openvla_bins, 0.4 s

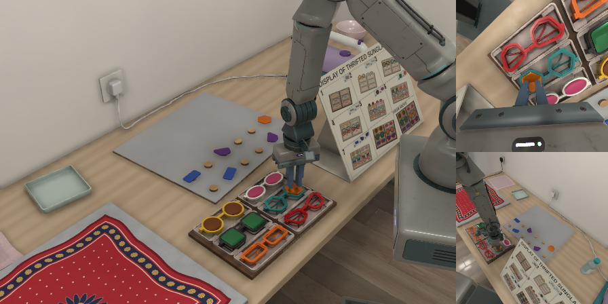R 174 79 1385, 3 81 59, -95 20 -23, 13. Base. Camera 1719, -2 -81 -59

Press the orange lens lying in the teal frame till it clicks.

128 136 134 128 128 128 30 128 128 128
